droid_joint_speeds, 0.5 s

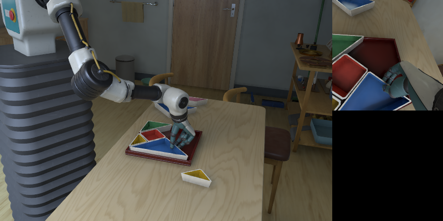R joints -18 46 92 48 -56 11, 290 -467 779, -32 16 -93, 93 -13 -34, 4, tips 15 36 125, 24 55 125, 6 54 124, -10 43 56, -22 42 51. Torso joints 442. Base. Camera -487 -1224 1413, 63 66 -41, 73 -68 3

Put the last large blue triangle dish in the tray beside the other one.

[-0.01, 0.01, 0.00, 0.03, 0.02, -0.01, 0.82, 0.000, -0.007, 0.000, 0.001, 0.011, 0.001, 0.000, 0.013, 0.001, 0.000, -0.005, 0.015, 0.001, -0.005, 0.012, 0.000, 0.000, 0.000, 0.000]
